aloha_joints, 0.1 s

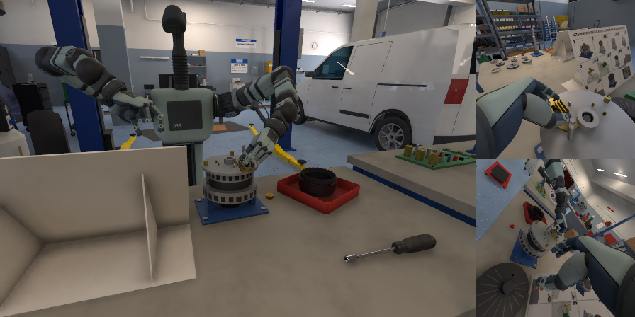R joints 150 48 43 107 21 -36 -72, 486 -136 241, 10 20 -98, 40 89 22, 53, tips 13 7 104, 20 72 105, 6 72 106, -8 34 55. L joints 125 36 39 86 -1 -27 -11, 604 100 167, -17 -69 -70, -97 24 0, 20, tips 13 -17 105, 13 -62 105, 5 -37 63, -8 -34 56. Torso joints 621. Base. Camera 1185 -105 384, -90 29 -33, 31 95 1
[2.187, 0.632, 0.684, 1.492, -0.010, -0.467, -0.195, 0.25, 0.013, -0.017, 0.105, 0.013, -0.062, 0.105, 0.005, -0.037, 0.063, -0.008, -0.034, 0.056, 2.615, 0.841, 0.750, 1.862, 0.366, -0.629, -1.263, 0.66, 0.013, 0.007, 0.104, 0.020, 0.072, 0.105, 0.006, 0.072, 0.106, -0.008, 0.034, 0.055, 0.621, 0.000, 0.000, 0.000]

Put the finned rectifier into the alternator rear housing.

[2.188, 0.632, 0.684, 1.492, -0.010, -0.467, -0.195, 0.20, 0.013, -0.021, 0.105, 0.013, -0.059, 0.105, 0.005, -0.037, 0.063, -0.008, -0.034, 0.056, 2.615, 0.841, 0.750, 1.862, 0.366, -0.629, -1.263, 0.66, 0.013, 0.007, 0.104, 0.020, 0.073, 0.105, 0.005, 0.072, 0.105, -0.009, 0.034, 0.055, 0.621, 0.000, 0.000, 0.000]
